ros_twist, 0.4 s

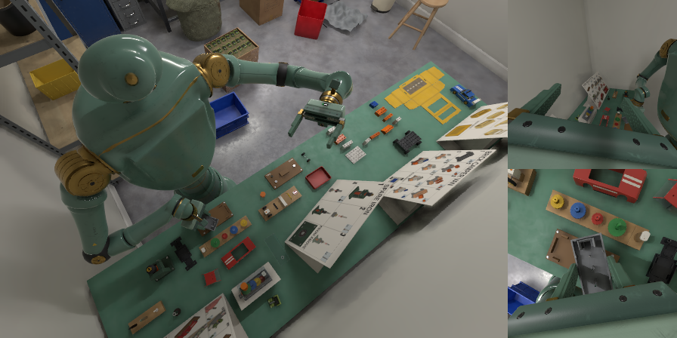R 269 -122 82, 29 13 -95, 37 -93 -1, 53. L 438 249 519, 17 -98 -7, -93 -14 -34, 110. Base. Camera 522 -117 1092, -23 30 -93, 76 65 2

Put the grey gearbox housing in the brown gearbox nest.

right_twist: {linear: {x: 0.001, y: 0.046, z: -0.001}, angular: {x: -0.02, y: -0.01, z: 0.71}}
right_gripper: {position: 0.040}
left_twist: {linear: {x: 0.000, y: 0.000, z: 0.000}, angular: {x: 0.00, y: 0.00, z: 0.00}}
left_gripper: {position: 0.110}
cmd_vel: {linear: {x: 0.000, y: 0.000}, angular: {z: 0.000}}
